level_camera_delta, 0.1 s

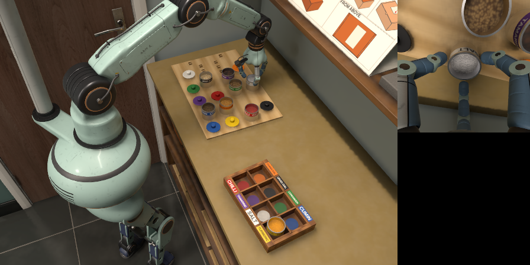R 185 1024 1194, 0 100 0, -12 0 99, 57, tips 0 -36 146, 32 19 147, -32 19 146. Base. Camera 1090, -3 75 66, 100 4 0

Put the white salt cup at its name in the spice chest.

R500509500500500500492t500505500i496498500m504498500 B500500500
